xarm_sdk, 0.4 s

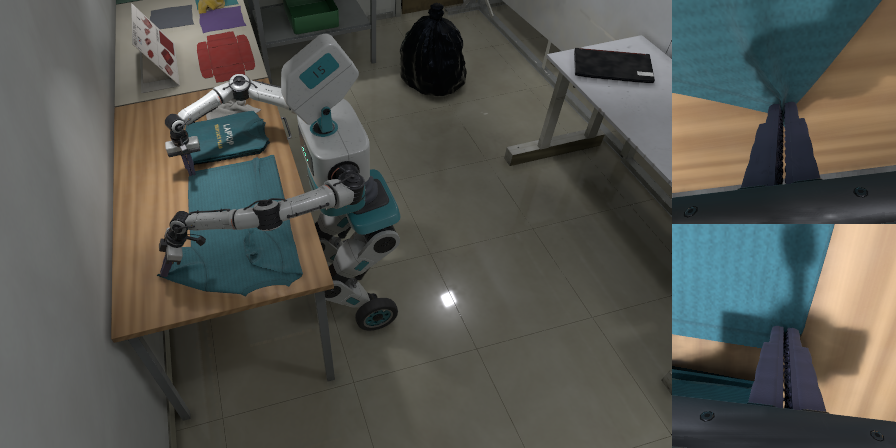R 593 -298 18, 0 0 -100, 100 -4 0, 3. L 748 205 23, 47 -1 -88, 4 100 0, 4. Base. Camera 408 1516 1580, -15 -64 -75, -96 28 -5
right.set_servo_cartesian([592.9, -298.3, 18.2, -179.9, 0.0, 87.9])
right.set_gripper_position(20)
left.set_servo_cartesian([748.3, 204.9, 23.4, 179.8, 27.9, 177.8])
left.set_gripper_position(25)
base.move(0.0, 0.0, 0.0)

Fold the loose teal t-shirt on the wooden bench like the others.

right.set_servo_cartesian([588.8, -297.7, 36.2, -179.8, 0.0, 87.9])
right.set_gripper_position(0)
left.set_servo_cartesian([739.7, 205.8, 55.6, 180.3, 27.6, 178.4])
left.set_gripper_position(41)
base.move(-0.2, 0.0, 0.0)
